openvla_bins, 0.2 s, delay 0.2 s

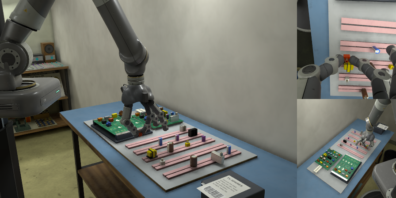R -34 113 1089, 5 96 27, 84 -19 50, 10, tips 0 -17 176, 30 95 176, 0 16 178, -30 95 176. Base. Camera 1301, -3 -96 -27

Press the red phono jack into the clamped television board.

107 121 157 128 127 127 0 128 128 128 128 128 128 128 128 128 128 128 128 128 128 128
